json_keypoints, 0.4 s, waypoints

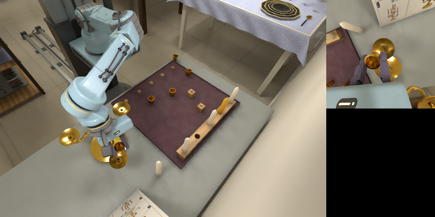R 707 -338 173, 43 -6 -90, -13 -99 0, 28. Camera 942 -390 684, -39 42 -82, 72 70 2
{"arm": {"points": [654.6, -330.7, 280.5, 709.8, -314.1, 172.5, 703.3, -362.0, 172.7]}}

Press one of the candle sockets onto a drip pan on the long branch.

{"arm": {"points": [660.9, -351.0, 273.1, 713.3, -347.5, 164.7, 710.7, -367.4, 164.6]}}
